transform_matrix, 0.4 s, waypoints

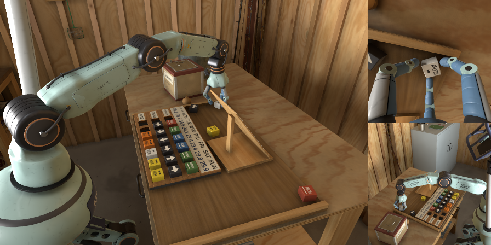R 615 321 43, 8 4 -100, 96 -28 6, 50, tips 0 -33 147, 29 16 147, -28 17 147. Base. Camera 200 -645 586, 21 82 -53, 96 -27 -4
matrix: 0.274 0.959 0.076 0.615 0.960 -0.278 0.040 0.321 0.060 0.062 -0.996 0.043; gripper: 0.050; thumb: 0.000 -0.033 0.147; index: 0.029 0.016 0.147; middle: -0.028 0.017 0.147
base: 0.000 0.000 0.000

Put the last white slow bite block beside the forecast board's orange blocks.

matrix: 0.274 0.959 0.077 0.616 0.960 -0.277 0.041 0.321 0.061 0.063 -0.996 0.039; gripper: 0.025; thumb: 0.000 -0.025 0.147; index: 0.021 0.012 0.146; middle: -0.020 0.012 0.146
